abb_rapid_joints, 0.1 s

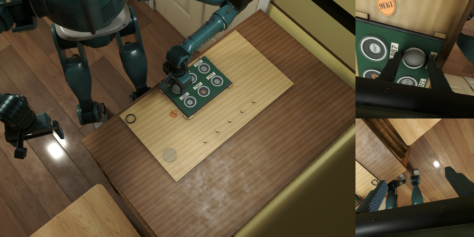R joints 105 40 -87 84 -79 104 -135, 509 -219 1095, 0 0 -100, 0 -100 0, 110. L joints 47 66 -65 131 68 -90 -3, 320 253 850, 0 1 -100, -90 -43 0, 51. Torso joints 383. Base. Camera 981 52 2141, -38 12 -92, 27 96 1
T_ROB_R: MoveAbsJ [105.5,39.8,-87.0,83.6,-79.4,104.0,-134.5], vmax, fine, tool0;
T_ROB_R: g_MoveTo 110.0;
T_ROB_L: MoveAbsJ [47.4,66.2,-65.2,131.1,67.9,-89.7,-3.4], vmax, fine, tool0;
T_ROB_L: g_MoveTo 50.9;
Set_torso [383.5];
Set_base [0.0,0.0,0.0];

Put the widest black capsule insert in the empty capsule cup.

T_ROB_R: MoveAbsJ [105.4,39.8,-87.0,83.6,-79.4,104.0,-134.6], vmax, fine, tool0;
T_ROB_L: MoveAbsJ [50.5,61.1,-64.3,130.8,69.7,-94.6,-0.1], vmax, fine, tool0;
T_ROB_L: g_MoveTo 47.9;
Set_base [0.1,0.0,0.0];
